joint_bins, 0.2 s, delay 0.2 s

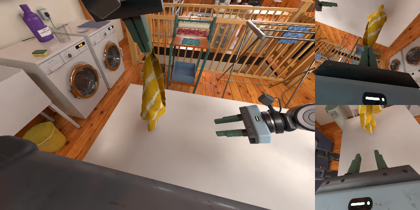R joints 89 68 -71 120 122 -50 125, 421 -161 961, 0 82 -57, 100 -1 -1, 40. L joints 143 33 -71 113 101 -99 86, 427 95 1218, 41 -14 -90, 0 99 -16, 2. Torso joints 415. Base. Head 12 50. Camera 185 16 1317, 63 13 -77, 21 -98 0

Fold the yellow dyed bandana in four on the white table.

128 128 128 128 128 128 128 93 128 128 128 128 128 128 128 13 128 128 128 128 128 128
